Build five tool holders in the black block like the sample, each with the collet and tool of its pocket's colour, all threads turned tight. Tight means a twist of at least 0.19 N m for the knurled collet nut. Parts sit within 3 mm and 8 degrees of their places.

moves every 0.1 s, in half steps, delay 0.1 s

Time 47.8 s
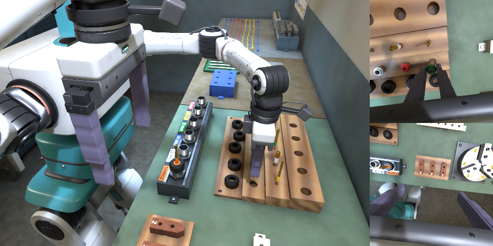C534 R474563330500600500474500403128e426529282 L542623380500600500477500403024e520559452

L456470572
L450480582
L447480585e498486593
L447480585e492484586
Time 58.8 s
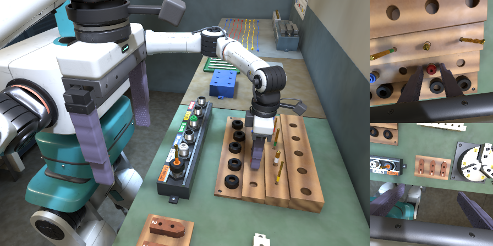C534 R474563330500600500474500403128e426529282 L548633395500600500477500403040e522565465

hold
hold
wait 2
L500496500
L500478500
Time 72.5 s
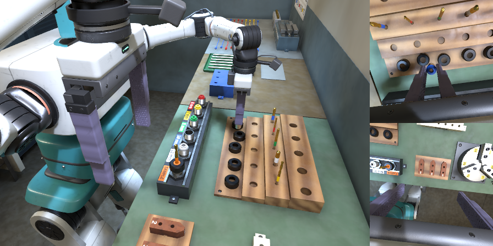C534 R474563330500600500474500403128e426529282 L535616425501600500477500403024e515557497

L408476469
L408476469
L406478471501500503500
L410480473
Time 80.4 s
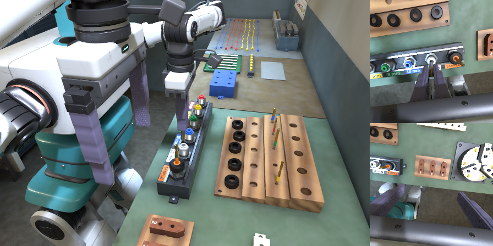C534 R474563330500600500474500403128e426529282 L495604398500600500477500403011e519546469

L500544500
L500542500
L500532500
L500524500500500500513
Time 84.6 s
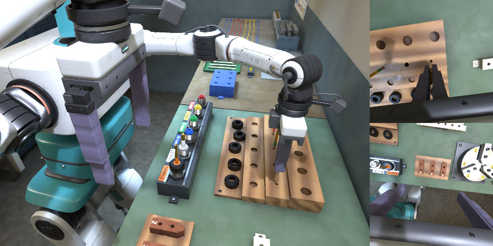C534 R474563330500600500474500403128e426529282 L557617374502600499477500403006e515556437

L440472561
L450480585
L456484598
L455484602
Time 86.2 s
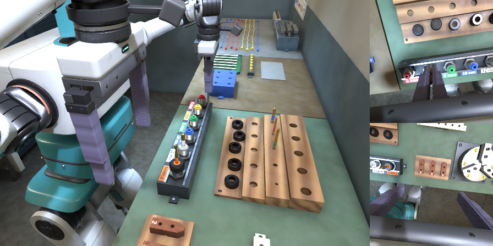C534 R474563330500600500474500403128e426529282 L515600450502600499477499403006e498554521

L469502510e486500514
Le496496502
hold
hold
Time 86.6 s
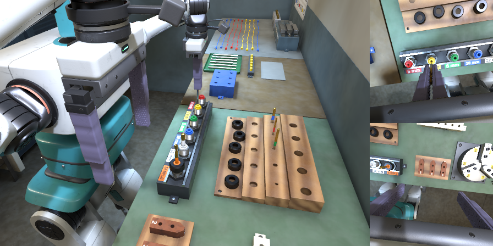C534 R474563330500600500474500403128e426529282 L508600454502600499477500403006e494553525

L500514500
L500530500
L500540500
L500544500
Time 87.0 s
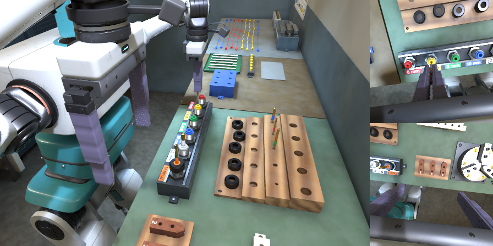C534 R474563330500600500474500403128e426529282 L508604453501600500477500403006e494554525

L500544500
L500540500
L500534500
L500524500500500500518
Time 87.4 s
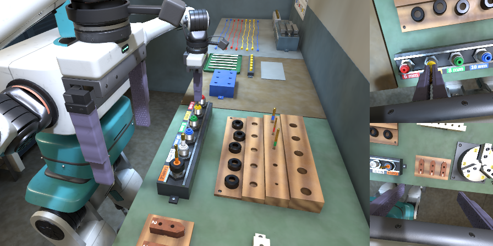C534 R474563330500600500474500403128e426529282 L508613454501600500477500403006e493558526

L500512500
hold
L500500500
hold
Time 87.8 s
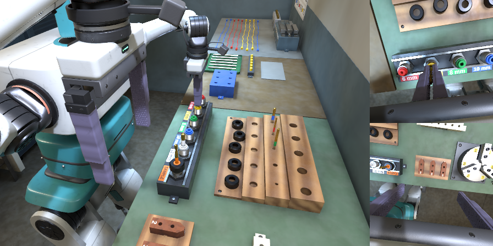C534 R474563330500600500474500403128e426529282 L508616453501600500477500403016e493559527

hold
hold
hold
hold
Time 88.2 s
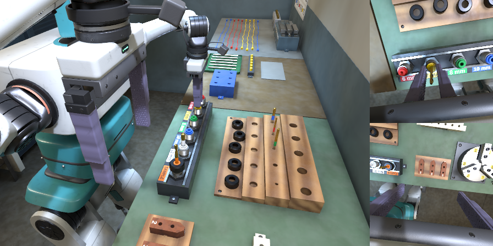C534 R474563330500600500474500403128e426529282 L508616454501600500477500403024e493559527

L521498495
L543496490
L568500488
L587504489500500500503
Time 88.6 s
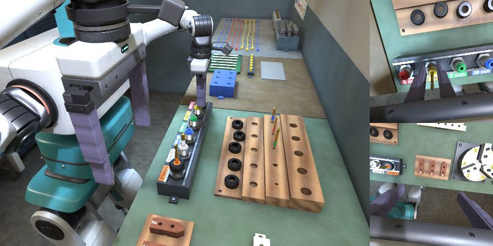C534 R474563330500600500474500403128e426529282 L513616452501600500477500403024e495559525

L595514492e531498468
L597522495
L600524498
L600526498
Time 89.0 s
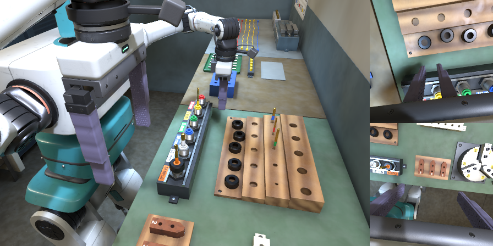C534 R474563330500600500474500403128e426529282 L533618451500600500477500403027e501559519

L598526498501500498500
L599526497
L597526495
L593524495
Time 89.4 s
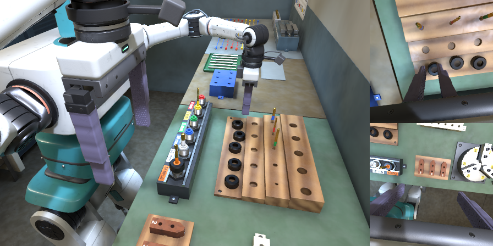C534 R474563330500600500474500403128e426529282 L557625450500600500477500403027e510562507

L578520492
L563514489
L549510487
L540508491500500500500
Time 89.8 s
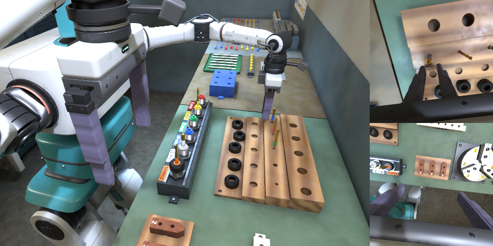C534 R474563330500600500474500403128e426529282 L571628448500600500477500403027e515563498

L522504496
L508502498
hold
hold
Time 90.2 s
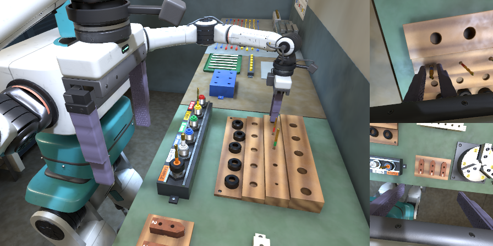C534 R474563330500600500474500403128e426529282 L576629447499600500477500403027e517564493

L500500500501500498473
hold
hold
hold
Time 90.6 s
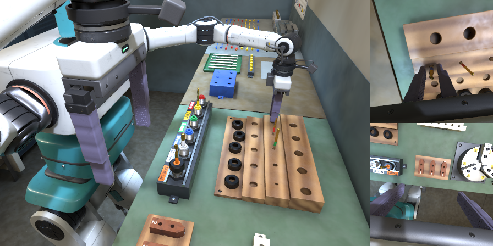C534 R474563330500600500474500403128e426529282 L576629447500600500477500403017e517564493

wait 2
L500496500
L500478500
L498454499
L492440502
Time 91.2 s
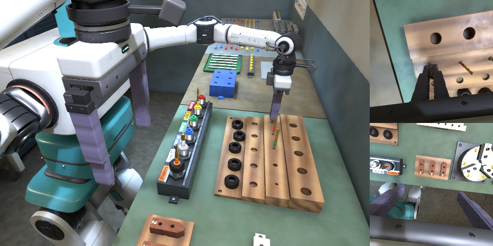C534 R474563330500600500474500403128e426529282 L576628447500600500477500403009e517563493

L482436502
L456446504499500502500e486474532
L430458504e478480548
L415470484e479488542
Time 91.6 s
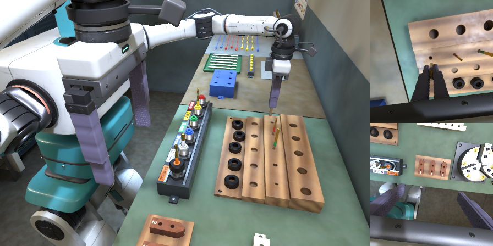C534 R474563330500600500474500403128e426529282 L572615447500600500477500403009e515557497

L410478461e487490523
L408480447
L407482445
L408480443
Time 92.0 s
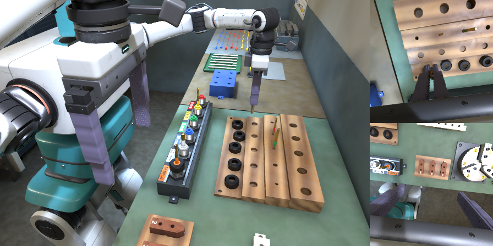C534 R474564330500600500474500403128e426529282 L553609441501600500477500403009e512555503

L408480443
L408480443
L408480443
L407480445
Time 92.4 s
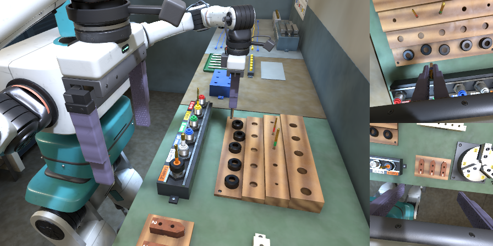C534 R474563330500600500474500403128e426529282 L533605429501600500477500403009e513552500

L407482445e512474457
L406484454e509472458
L406488464e506474466
L422494484
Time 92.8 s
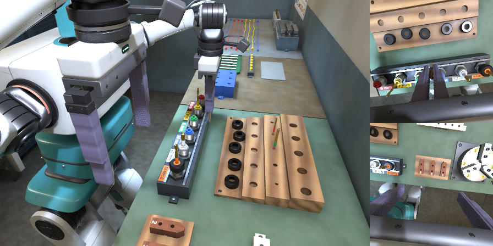C534 R474563330500600500474500403128e426529282 L513601418500600501477501403009e515547491

L444500501
L469502506
hold
hold
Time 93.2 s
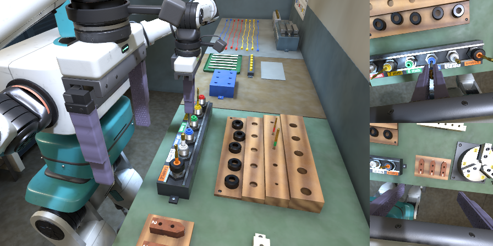C534 R474563330500600500474500403128e426529282 L500600417500600500477500403009e516544489

hold
L500516500
L498530499
L500540500
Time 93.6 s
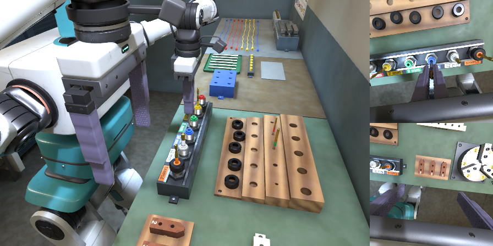C534 R474563330500600500474500403128e426529282 L500603417500600500477500403009e516546489

L501542498
L500544500
L500542500
L500532500
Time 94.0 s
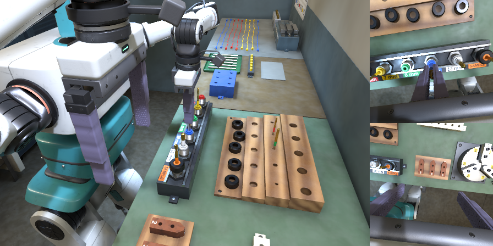C534 R474563330500600500474500403128e426529282 L500611417500600500477500403009e517550489

L500524500500500500515
L500512500
L500504500
hold
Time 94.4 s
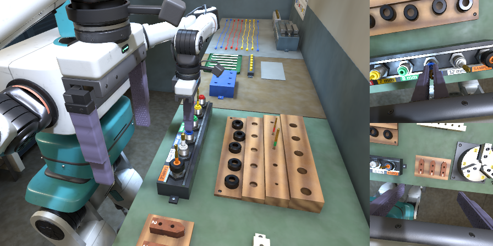C534 R474563330500600500474500403128e426529282 L500616417500600500477500403009e517553489

hold
hold
hold
hold
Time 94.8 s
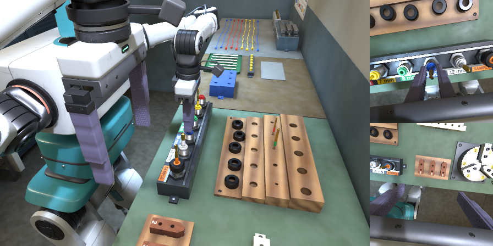C534 R474563330500600500474500403128e426529282 L500616417500600500477500403024e517553489

hold
L521498495
L543496490
L568498488e501500496
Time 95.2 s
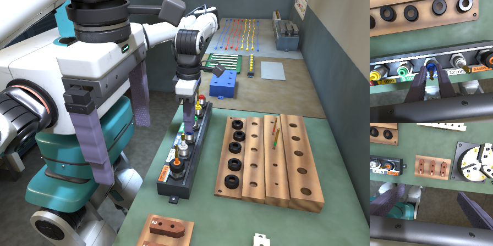C534 R474563330500600500474500403128e426529282 L501616416500600500477500403024e517553489

L587504489500500500503e501502498
L595512492
L597522495
L598526498
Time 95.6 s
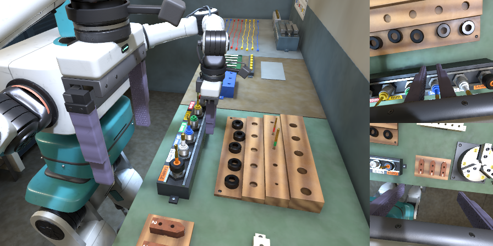C534 R474563330500600500474500403128e426529282 L519617414499600500477500403025e518555489

L599526499
L599526497
L599526497499500497500
L597526495
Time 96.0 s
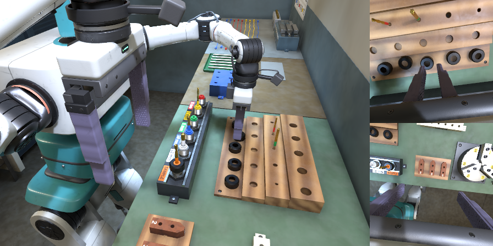C534 R474563330500600500474500403128e426529282 L540623413498600500477500403027e519559485

L591524494
L576518491
L561514488
L549512487
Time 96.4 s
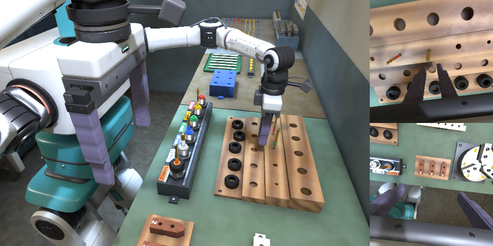C534 R474563330500600500474500403128e426529282 L559628412499600500477500403027e521561476

L539508488
L522504493
L507500497
hold
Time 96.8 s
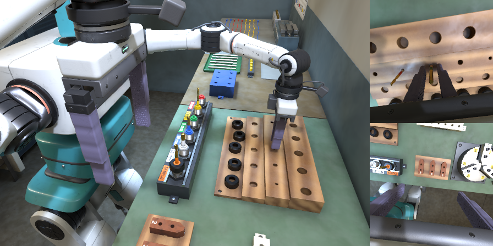C534 R474563330500600500474500403128e426529282 L567630410499600500477500403027e522562469

hold
L500500500500500500473
hold
hold
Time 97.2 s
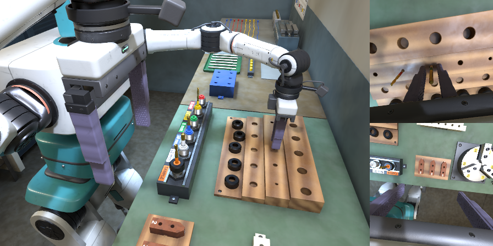C534 R474563330500600500474500403128e426529282 L567629410500600500477500403027e521562469

hold
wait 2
L500496500
L500480500
L500460500
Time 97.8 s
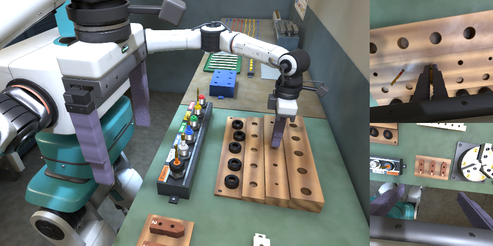C534 R474563330500600500474500403128e426529282 L567629410500600500477500403007e521562469

L496444499
L486438503
L463444511
L439458519
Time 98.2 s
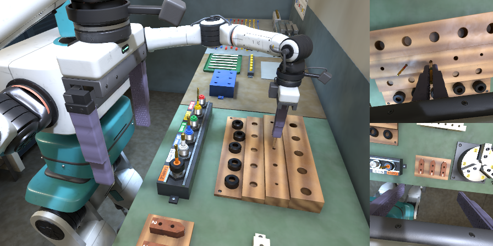C534 R474563330500600500474500403128e426529282 L566618410500600500477500403007e521557470

L422468527e488478564
L413472533
L408474540
L407474541
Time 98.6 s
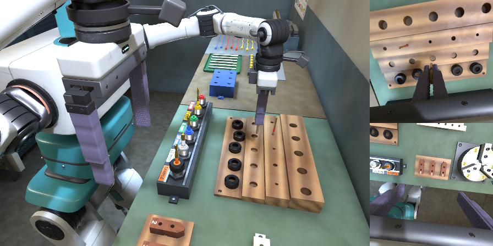C534 R474563330500600500474500403128e426529282 L551610416501600500477500403007e519552484

L409476542
L408476540
L408476540
L409476542
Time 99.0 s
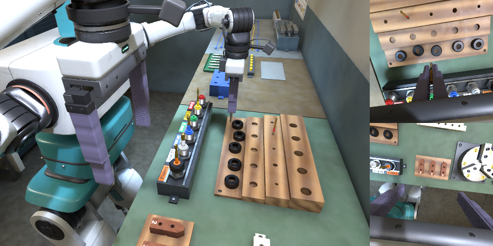C534 R474563330500600500474500403128e426529282 L528604426501600500477500403007e513550500

L408480540e474486543
L410486533e475484536
L426494525
L447500515
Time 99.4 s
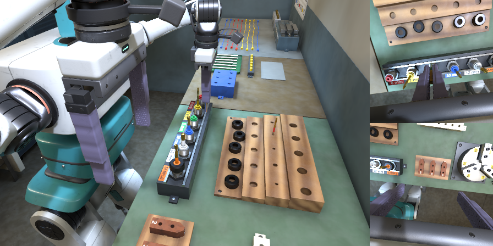C534 R474563330500600500474500403128e426529282 L509600434501600500477500403007e508548508

L471502507
hold
hold
hold
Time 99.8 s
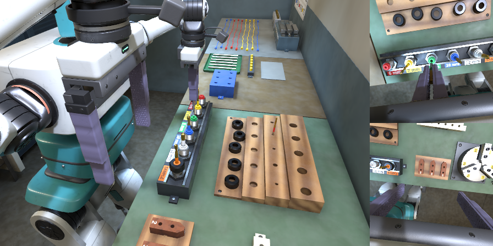C534 R474563330500600500474500403128e426529282 L504600435500600500477500403007e507548509

L499514497
L499530497
L500540500
L502542501
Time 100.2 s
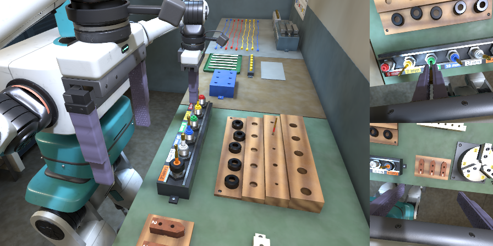C534 R474563330500600500474500403128e426529282 L504604435499600500477500403007e507549509

L500544500
L500542500
L500532500
L499524502500500500517
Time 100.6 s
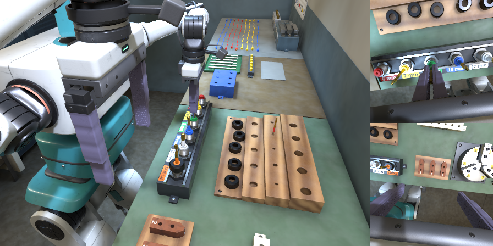C534 R474563330500600500474500403128e426529282 L504613435500600500477500403007e508554509

L500512500
hold
hold
L500500500
